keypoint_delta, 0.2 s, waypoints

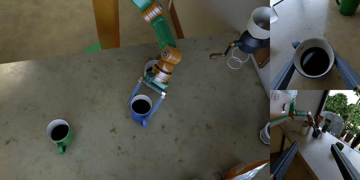R -425 694 720, 83 13 -55, -51 -25 -82, 80. L 45 878 335, -43 70 -57, -80 0 60, 80. Camera 942, 3 91 42, 100 -3 0

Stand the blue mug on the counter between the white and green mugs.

R500500500500500500500500500 L496507495
